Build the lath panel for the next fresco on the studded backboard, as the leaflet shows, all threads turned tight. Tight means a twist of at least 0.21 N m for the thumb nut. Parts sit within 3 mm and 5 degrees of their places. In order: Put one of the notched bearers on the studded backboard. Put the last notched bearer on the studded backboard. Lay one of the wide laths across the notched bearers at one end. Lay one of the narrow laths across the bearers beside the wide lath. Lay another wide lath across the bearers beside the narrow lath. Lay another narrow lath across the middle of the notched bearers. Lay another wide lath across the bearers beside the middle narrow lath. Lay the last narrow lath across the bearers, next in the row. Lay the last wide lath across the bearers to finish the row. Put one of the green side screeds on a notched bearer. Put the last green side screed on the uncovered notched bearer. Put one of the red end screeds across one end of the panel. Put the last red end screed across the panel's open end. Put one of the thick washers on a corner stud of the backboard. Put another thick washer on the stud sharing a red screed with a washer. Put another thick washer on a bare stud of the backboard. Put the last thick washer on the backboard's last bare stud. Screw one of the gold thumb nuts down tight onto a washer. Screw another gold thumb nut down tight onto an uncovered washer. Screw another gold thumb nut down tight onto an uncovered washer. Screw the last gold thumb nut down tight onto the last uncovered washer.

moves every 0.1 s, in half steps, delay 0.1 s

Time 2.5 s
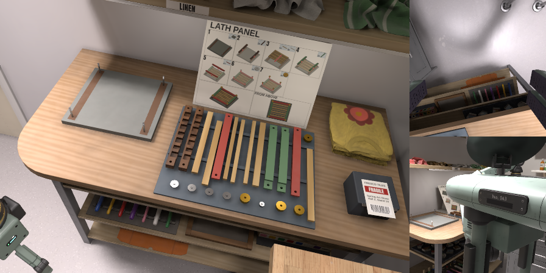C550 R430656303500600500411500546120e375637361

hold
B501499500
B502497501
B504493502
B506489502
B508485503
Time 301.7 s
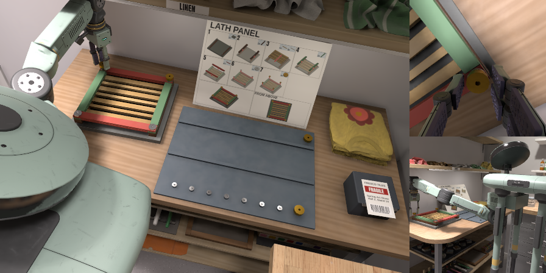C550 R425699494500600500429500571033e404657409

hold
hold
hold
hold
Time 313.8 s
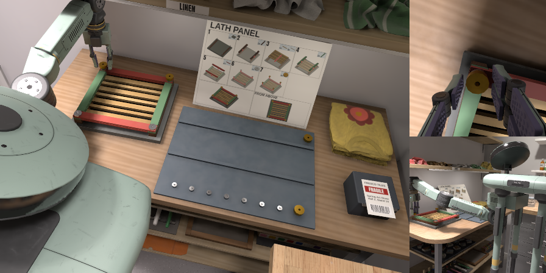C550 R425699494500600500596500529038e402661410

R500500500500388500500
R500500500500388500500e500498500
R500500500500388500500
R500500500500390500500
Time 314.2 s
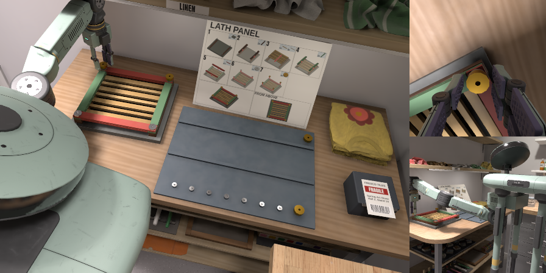C550 R425699494500600500553500585038e402661409

R500498500500386500500
R500500500500386500500
R502502499500388500500
R500500500500388500500
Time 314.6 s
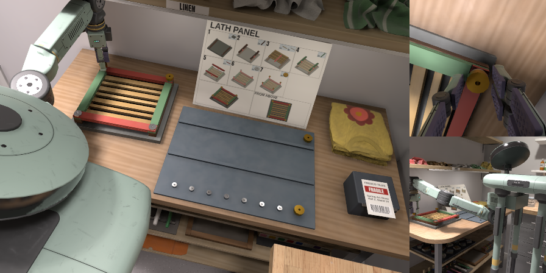C550 R425700494500600500472500596038e403659409

R500498500500414500500
R500498500500456500500
R500500500500488500500
hold
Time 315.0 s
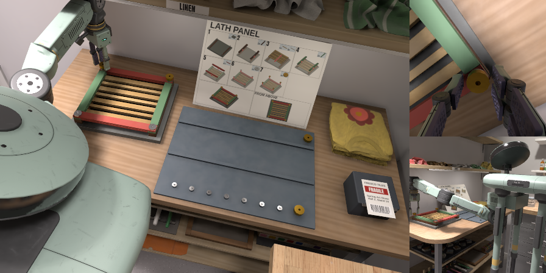C550 R425699494500600500429500571038e403657408

hold
R500502500500500500480
hold
hold
hold
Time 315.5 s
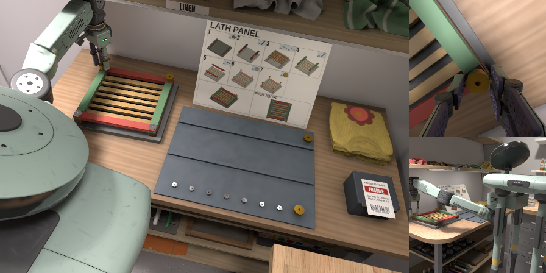C550 R425700494500600500429500570028e403657408

hold
hold
R498500501500526500500
R498500501500570500500
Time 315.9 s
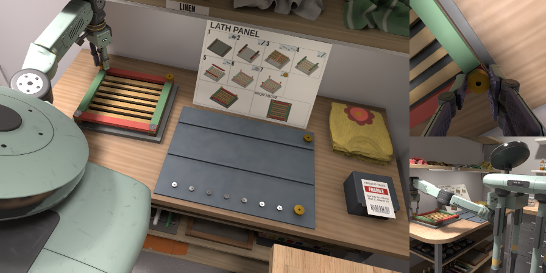C550 R425700494500600500430500572028e403657408

R498500501500602500500
R498500501500612500500
R499500503500612500500
R501500502500616500500
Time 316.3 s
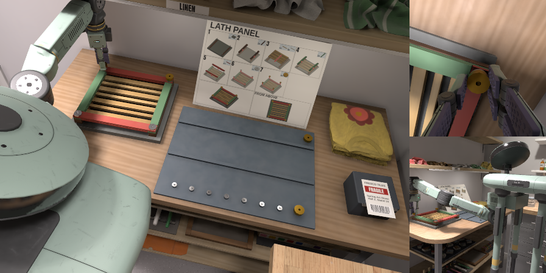C550 R425700494500600500495500600027e402659409

R501500502500616500500
R501500502500616500500
R501500502500616500500
R501500502500614500500
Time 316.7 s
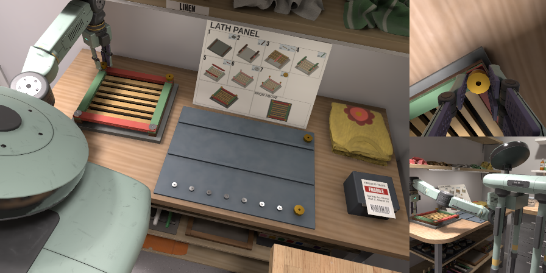C550 R425700494500600500571500570027e402661409

R501498502500612500500
R501498502500614500500
R503498501500614500500
R503498501500616500500
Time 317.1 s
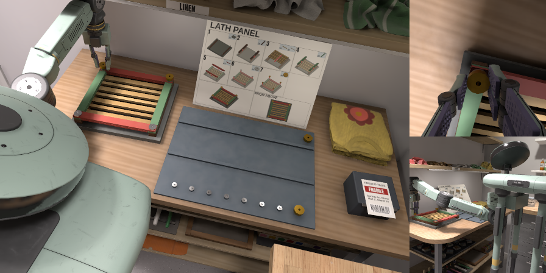C550 R425700494500600500599500485027e402662410

R503498501500614500500
R502498499500612500500
R502498499500614500500
R502498499500616500500
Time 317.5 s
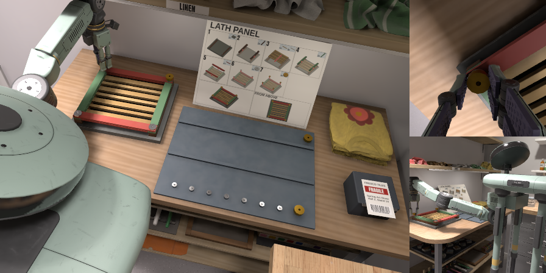C550 R425700494500600500555500417027e402663410

R502498499500614500500
R502498499500614500500
R502498499500614500500
R501498497500614500500
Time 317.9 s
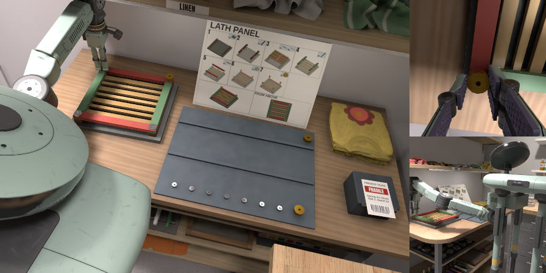C550 R425700494500600500476500403027e402664411

R499498498500614500500
R499498498500614500500
R499498498500614500500
R499498498500612500500
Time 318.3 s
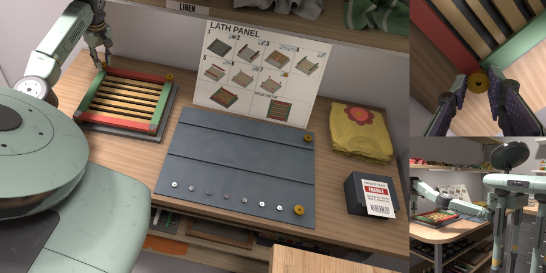C550 R425700494500600500417500444027e402665411

R499498498500588500510
R500498500500544500500
hold
R500502500
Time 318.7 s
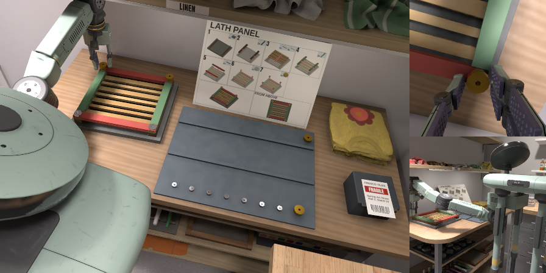C550 R425699494500600500400500491037e402666411

R500502500500476500500
R500500500500432500500
R500500500500400500500
R500500500500388500500
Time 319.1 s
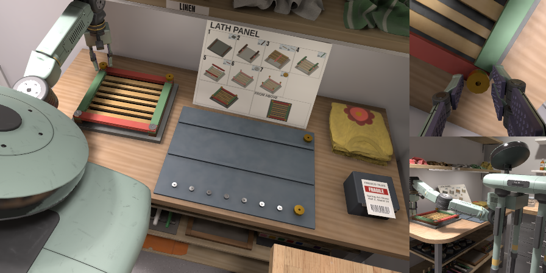C550 R425700494500600500413500451038e402665411

R498500501500386500500
R500500500500386500500e501502502
R500500500500388500500
R500500500500388500500
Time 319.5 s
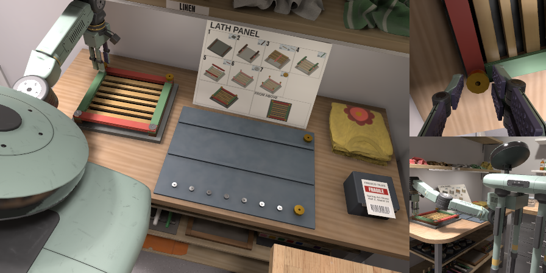C550 R425700494500600500477500403038e402665411

R500500500500386500500
R500500500500388500500
R500500500500386500500
R500498500500386500500
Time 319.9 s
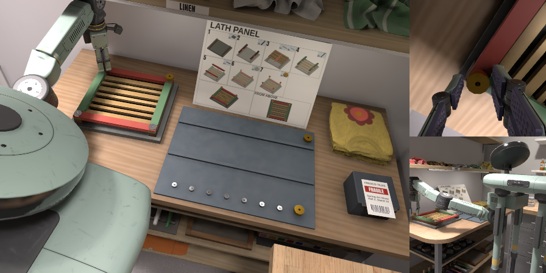C550 R425700494500600500549500413038e402664411

R500500500500388500500
R500500500500388500500
R500500500500388500500
R500500500500390500500
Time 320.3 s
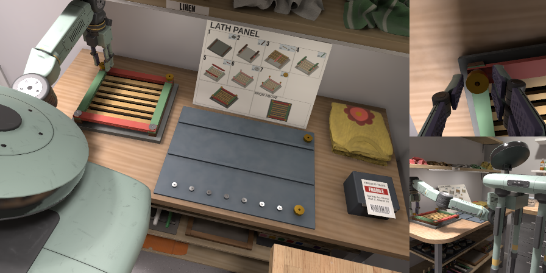C550 R425700494500600500599500488038e402663410

R500500500500388500500
R500500500500388500500
R499500498501388502500
R499500498501390502500
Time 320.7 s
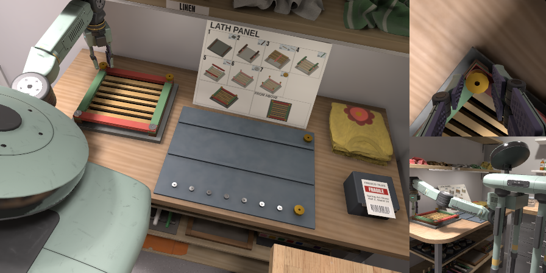C550 R425700494500600500582500557038e402661410

R500500500500386500500
R501500502500388500500
R500500500500388500500
R500498500500388500500
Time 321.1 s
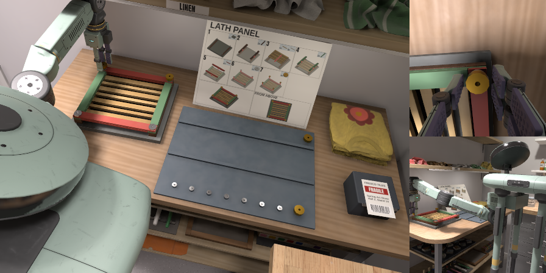C550 R425700494500600500514500599038e403660409

R500500500500388500500e499500498
R500500500500388500500
R500500500500412500500
R500500500500454500500
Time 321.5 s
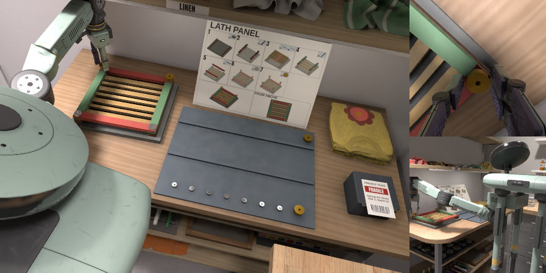C550 R425700494500600500433500574038e403658409

hold
R500500500
hold
R500500500500500500480
hold
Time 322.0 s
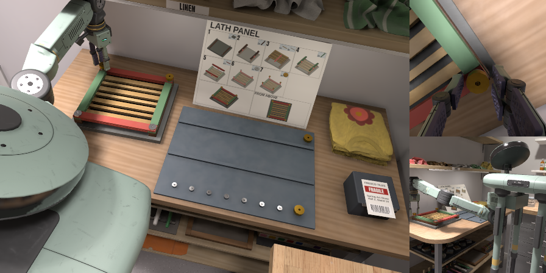C550 R425700494500600500429500571038e403658409

hold
hold
hold
hold
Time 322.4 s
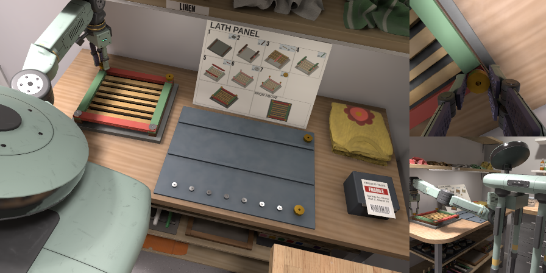C550 R425700494500600500429500571028e403658409

hold
hold
R498500501500526500500
R498500501500570500500
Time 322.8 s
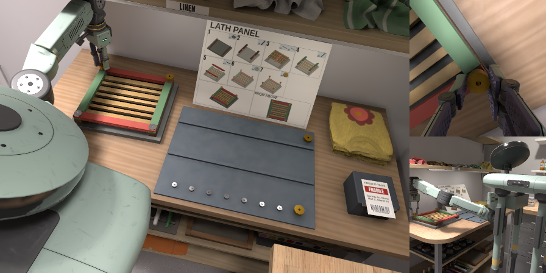C550 R425700494500600499434500575028e403658409

R500500500502600499500
R500500500502612499500
R500500500500612500500
R501500502500614500500
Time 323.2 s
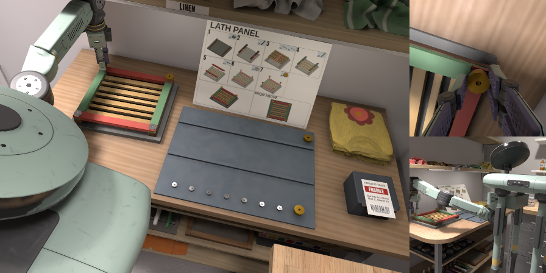C550 R425700494500600500505500600028e402660409

R501500502500616500500
R501500502500614500500
R501500502500614500500
R501500502500612500500
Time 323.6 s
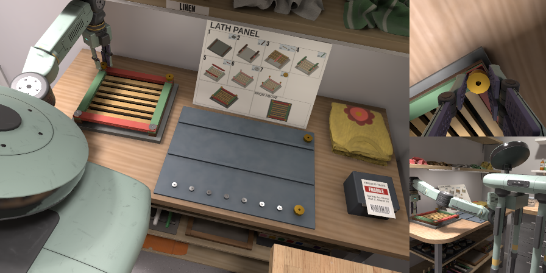C550 R425700494500600500571500570028e402661410

R501500502500612500500
R501500502500614500500
R503500501500614500500
R502500499500614500500
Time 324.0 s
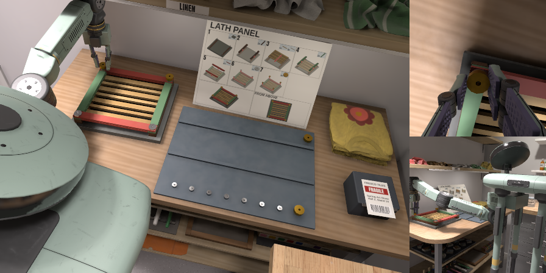C550 R425700494500600500599500485028e402663410

R502500499500614500500
R502500499500612500500
R502500499500614500500
R502500499500614500500
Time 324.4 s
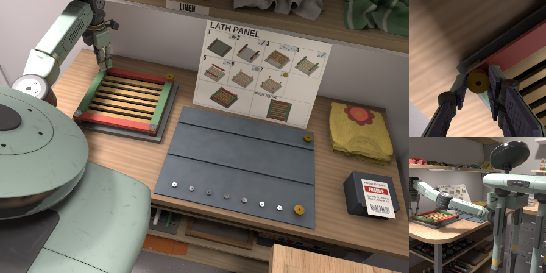C550 R425700494500600500564500423028e402664410

R502500499500614500500
R502500499500614500500
R500500500500596500500
R499500498500566500500
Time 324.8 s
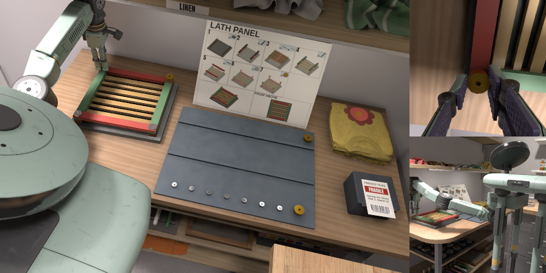C550 R425700494500600500486500401028e402665411

R500500500500494500500
hold
hold
hold
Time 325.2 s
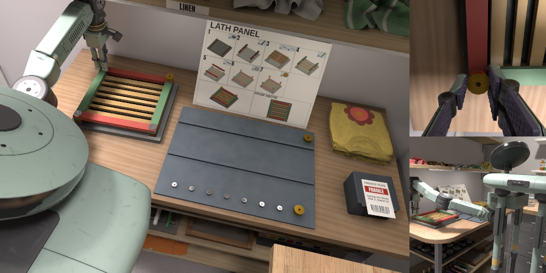C550 R425700494500600500482501402027e402665411

hold
R498500501500512500500
R498500501500526500500
R498500501500534500500
R498500501501534502500
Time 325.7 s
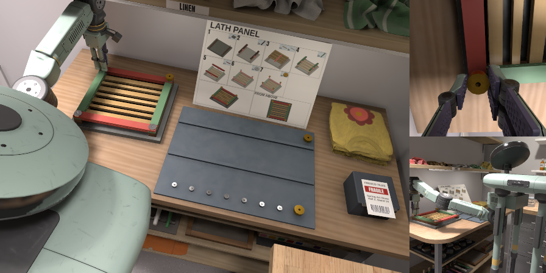C550 R425700494500600500473500404027e402665411

R498500501501522502500
hold
hold
R497500503500512500500
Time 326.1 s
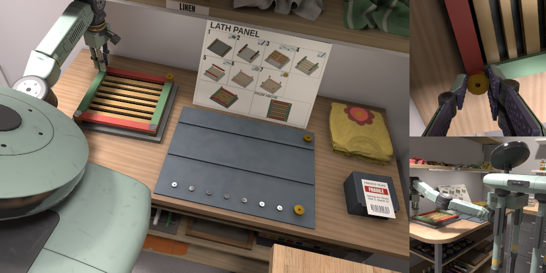C550 R425700494500600500459500409027e402665411

R497500503500520500500
R497500503501516502500
hold
hold
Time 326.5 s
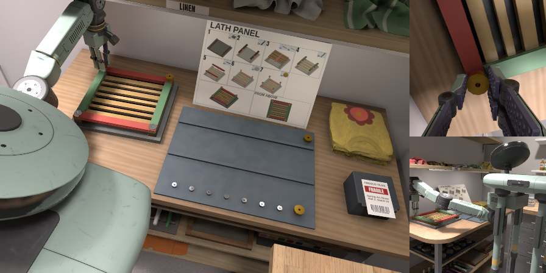C550 R425700494500600500451500413027e402665411

R500500500500500500500
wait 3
R500500500500500500511
R498500501
R497500503
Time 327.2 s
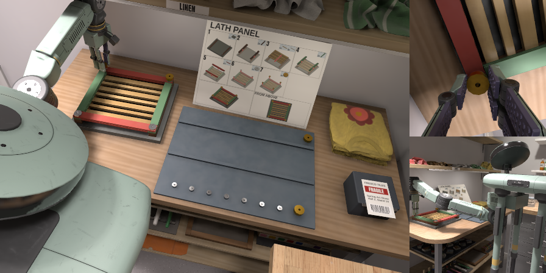C550 R425700494500600500451500413029e402665411

R499500503502502499500
hold
hold
hold
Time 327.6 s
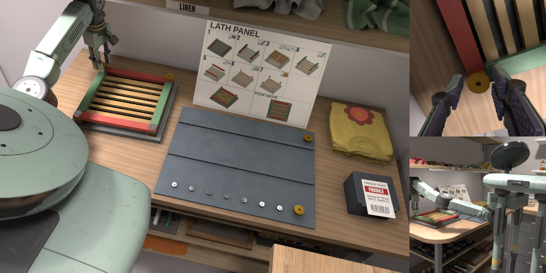C550 R425700494501600501450501413038e401665411

R502484499
R506470493
R526466479501496502500
R545474462500490500505
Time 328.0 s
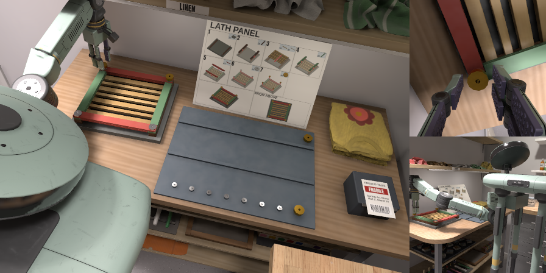C550 R427695492500600501451501413038e402662410

R563484448500484500500
R576492437498480501500
R585496428498478501500
R588498425499476498500
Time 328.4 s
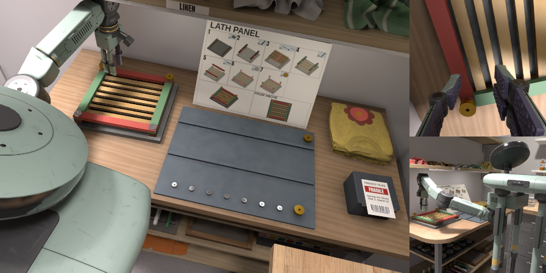C550 R443693480499600501464501407043e398660406

R588500425499474498500
R590500424497474499500
R592500424497472499500
R588500425499472498500
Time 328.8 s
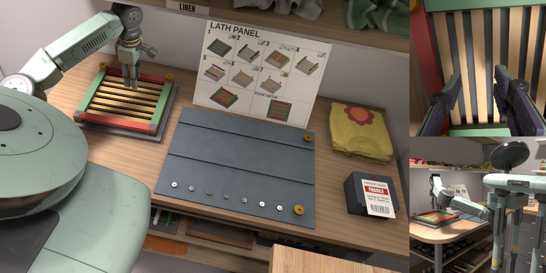C550 R460693465499600501480501402043e397659405

R589500427499470498500
R591500426499470498500
R587500428499470498500
R590500424497468499500
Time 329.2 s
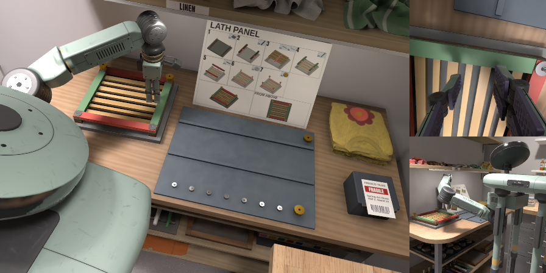C550 R478693450499600501502501400043e401654406

R589500427497468499500
R592500424499468498500e551494524
R590500424499468498500e554500527
R588502425499468498500e562502529
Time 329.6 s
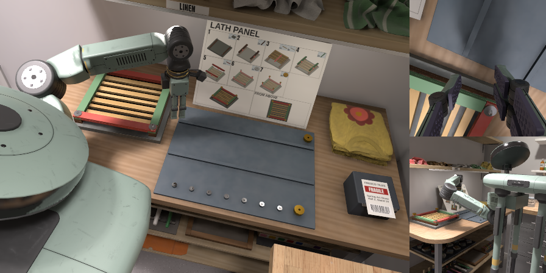C550 R500693432499600501528501404043e414650411

R587500428499468498500e569498526
R587500428499468498500e576504527
R589500427499468498500e583504524
R589500427499468498500e591508521
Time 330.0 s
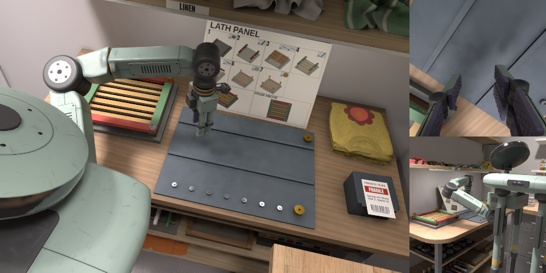C550 R519693416500600501549501413043e431649416

R587500428500468500500e593506516
R587500428500468500500e595494504
R588500425499468498500e600502502
R588500425499470498500e599502494
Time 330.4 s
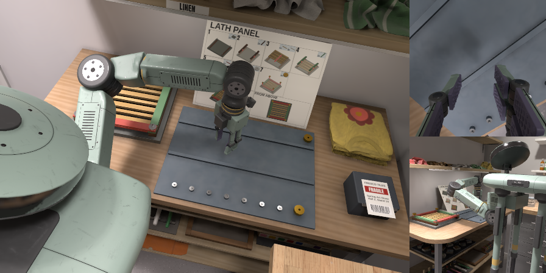C550 R538693400499600501568501427043e452650418

R588500425499470498500e604506490
R589498427499472498500e603508484
R587500428499472498500e600502474
R585502428500472500500
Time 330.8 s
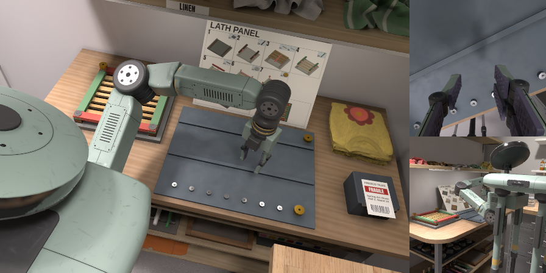C550 R557693384499600500582501443043e474650414

R588500425499474498500
R589500427501476497500e595506452
R584502431501478497500e593520453
R577506436499480498500e584518451
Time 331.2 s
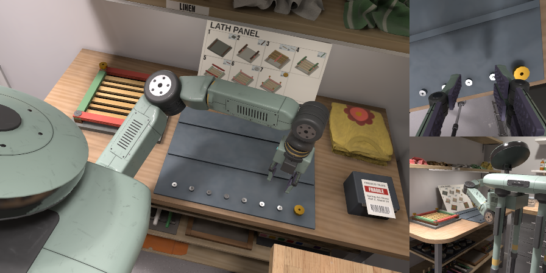C550 R573693370499600500591501458043e490650406

R563512448499482498500e564510456
R549516461501486497500
R532520474499492498500
R518520486499494498500
